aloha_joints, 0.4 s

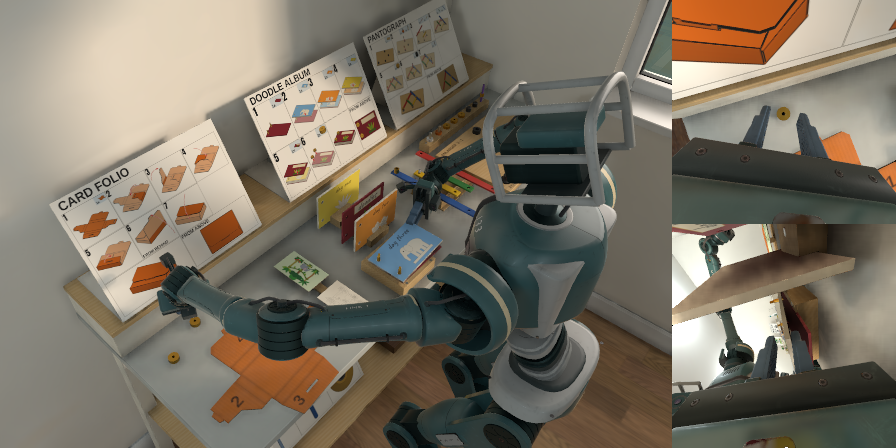R joints 80 51 -121 83 3 69 -37, 397 -141 62, -27 95 -15, 0 -16 -99, 21. L joints 100 55 -125 61 -54 47 -37, 607 445 77, 40 -22 -89, -48 -87 -1, 38. Torso joints 360. Base. Camera -209 847 1156, 48 -54 -69, -74 -67 1
[1.749, 0.965, -2.180, 1.066, -0.949, 0.821, -0.653, 0.34, 1.389, 0.882, -2.118, 1.456, 0.055, 1.200, -0.649, 0.19, 0.360, 0.000, 0.000, 0.000]

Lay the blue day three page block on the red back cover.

[1.750, 0.966, -2.180, 1.067, -0.950, 0.821, -0.653, 0.34, 1.439, 0.915, -2.146, 1.496, 0.009, 1.159, -0.604, 0.20, 0.360, 0.000, 0.000, 0.000]
